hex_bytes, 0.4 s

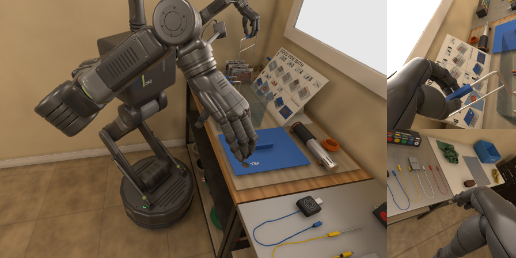R 70 291 314, -1 100 0, 78 0 -62, 96, tips 15 -12 123, 21 106 124, 4 106 125, -13 107 122, -28 104 102. L 315 349 1176, 14 98 -11, -72 18 67, 7, tips 15 -35 124, 24 -57 125, 6 -57 125, -10 -42 56, -22 -42 51. Base. Camera 719, 2 66 75, 100 -4 0

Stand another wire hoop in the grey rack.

806802800800800800000800800800800800800800800800800800800800800800C7A6D0879808894B57FFF800800800800800800800800800800800800800800800800800800
